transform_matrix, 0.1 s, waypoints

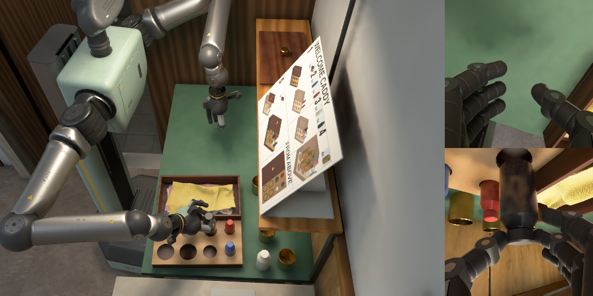R 462 -324 942, 44 59 -67, -80 60 0, 25, tips 0 -20 146, 23 32 146, 0 22 147, -23 32 146. L 414 65 972, 0 0 -100, 50 -87 0, 26, tips 0 22 145, 23 -21 147, 0 -21 147, -23 -21 146. Base. Camera 632 -901 2065, -13 61 -78, 98 20 0
right matrix: -0.406 -0.801 0.439 0.462 -0.538 0.598 0.594 -0.324 -0.738 0.005 -0.674 0.942; gripper: 0.025; thumb: 0.000 -0.020 0.146; index: 0.023 0.032 0.146; middle: 0.000 0.022 0.147; ring: -0.023 0.032 0.146
left matrix: 0.868 0.497 0.000 0.414 0.497 -0.868 -0.002 0.065 -0.001 0.002 -1.000 0.972; gripper: 0.026; thumb: 0.000 0.022 0.145; index: 0.023 -0.021 0.147; middle: 0.000 -0.021 0.147; ring: -0.023 -0.021 0.146
base: 0.000 0.000 0.000

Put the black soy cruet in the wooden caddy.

right matrix: -0.407 -0.800 0.441 0.462 -0.538 0.600 0.592 -0.324 -0.738 0.004 -0.675 0.935; gripper: 0.009; thumb: 0.000 -0.017 0.145; middle: 0.000 0.017 0.146; ring: -0.023 0.032 0.147
left matrix: 0.869 0.495 -0.002 0.414 0.495 -0.869 -0.007 0.066 -0.005 0.005 -1.000 0.972; gripper: 0.025; thumb: 0.000 0.023 0.145; ring: -0.023 -0.021 0.147
